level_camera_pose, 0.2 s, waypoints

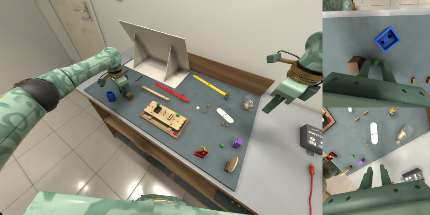R 362 323 257, 1 100 -1, 79 -1 62, 22. L -212 487 489, 0 100 0, -65 0 76, 30. Base. Camera 513, 0 78 62, 100 0 0
R591581314501600499579499562022 L447622372500600500435500576030 B500500500

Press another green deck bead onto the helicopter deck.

L447622372500600500435500576001
